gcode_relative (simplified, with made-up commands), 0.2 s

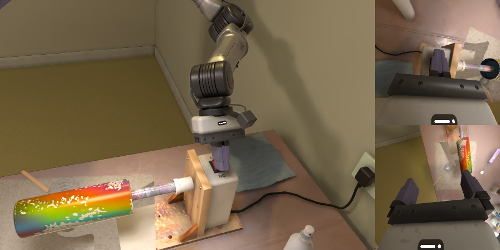R 497 -145 470, 13 56 -82, 99 -7 10, 94. L 718 230 207, 60 -1 -80, -1 -100 1, 0. Camera 1103 3 674, -72 27 -64, 30 95 6

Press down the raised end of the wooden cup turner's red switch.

T2 G91 G1 X0.0 Y0.0 Z0.0 A0.0 B0.0 C0.0 S0.1
